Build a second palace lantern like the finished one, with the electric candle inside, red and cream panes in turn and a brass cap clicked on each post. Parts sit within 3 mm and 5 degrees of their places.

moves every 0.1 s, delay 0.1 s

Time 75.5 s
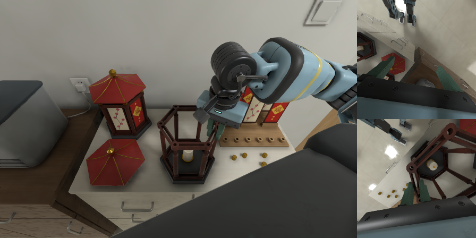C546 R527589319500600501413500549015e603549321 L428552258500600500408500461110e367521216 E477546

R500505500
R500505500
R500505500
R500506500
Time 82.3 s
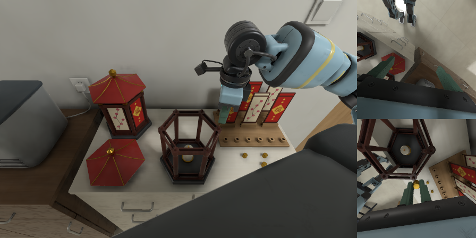C546 R532581330501600501525499597017e605546319 L428552258500600500408500461110e368521216 E477546

R449497498e454487520
R449503498e453496517
R448505499
R448508499
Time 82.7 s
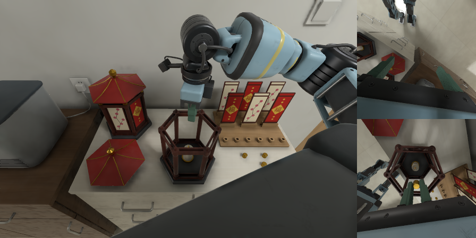C546 R509580329501600501525499597017e584542329 L428552258500600500408500461110e368521216 E477546

R456512499
R470515499
R483512500
R493506500
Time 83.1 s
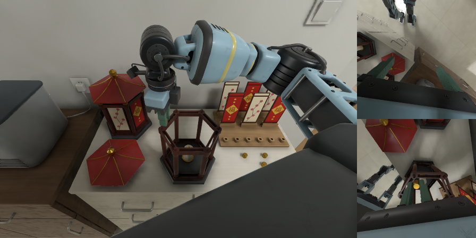C546 R490585329501600501525499597017e566544331 L428552258500600500408500461110e368521216 E477546

hold
hold
hold
hold
R500501500
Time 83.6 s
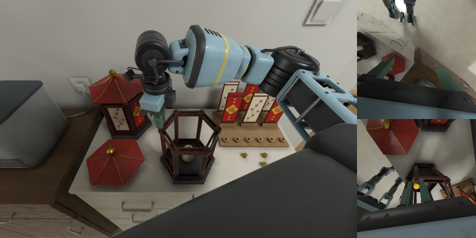C546 R488586329500600501525499597017e564545332 L428552258500600500408500461110e368521216 E477546

R501503499
R501505499
R500506500
R500505500
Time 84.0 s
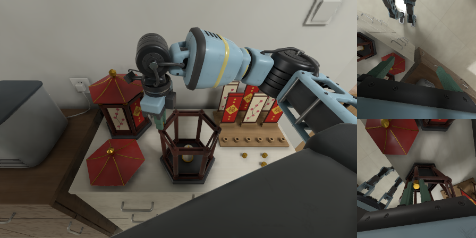C546 R488588328500600501525499597017e564545332 L428552258500600500408500461110e367521216 E477546

R500505500
R500505500
R500505500
R500505500
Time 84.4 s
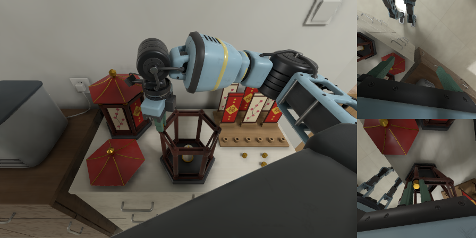C546 R488590328500600501525499597017e564546331 L428552258500600500408500461110e367521216 E477546

R500506500
R500507500
R500509500
R501510500
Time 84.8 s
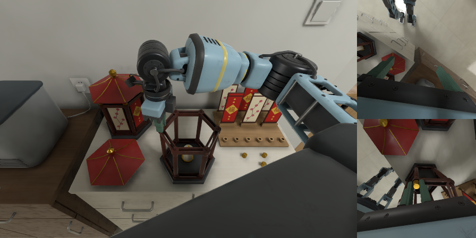C546 R488591329500600501525499597017e564547332 L428552258500600500408500461110e367521216 E477546

hold
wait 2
R500505500
R500501500500500500515
hold
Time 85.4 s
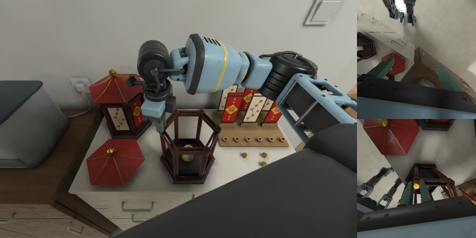C546 R488591329500600501525499597017e564547332 L428552258500600500408500461110e367521216 E477546

R501499500500500500500
hold
R500497500
R503487501
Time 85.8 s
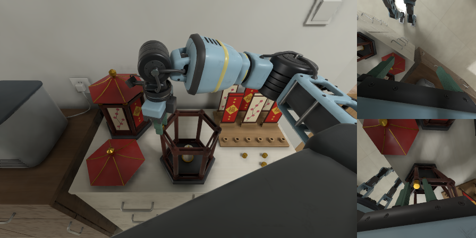C546 R488591328500600501525499597032e565547331 L428552258500600500408500461110e367521216 E477546

R511477501500498500500
R529482502500497500500
R545492502499497500500
R554499503499497500500
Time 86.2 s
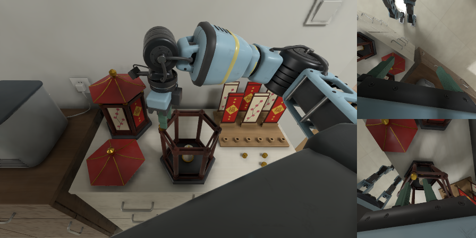C546 R494584329500600501522499597032e571544331 L428552258500600500408500461110e368521216 E477546

R554501504500496500503
R553503504500497499500
R553504503500497499500e551498478
R553506503499497500500
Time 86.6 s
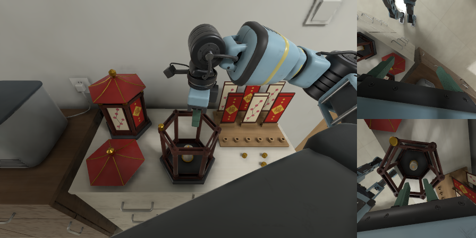C546 R518584331500600501518499598035e593545325 L428552258500600500408500461110e367521216 E477546

R553507503499497500500
R553510503500497499500
R552512503500497499500
R550516503500496499500
